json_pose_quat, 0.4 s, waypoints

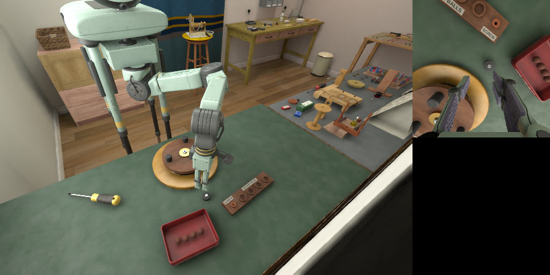R 766 2 81, -1 0 -100, 63 -77 0, 47. Base. Camera 1083 -218 619, -61 43 -67, 56 83 2
{"arm": {"position": [0.766, 0.002, 0.081], "rotation": [0.000, 0.942, 0.336, -0.005], "gripper": 0.047}, "base": [0.000, 0.000, 0.000]}

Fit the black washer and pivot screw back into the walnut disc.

{"arm": {"position": [0.792, -0.004, 0.050], "rotation": [-0.001, 0.948, 0.317, -0.001]}}
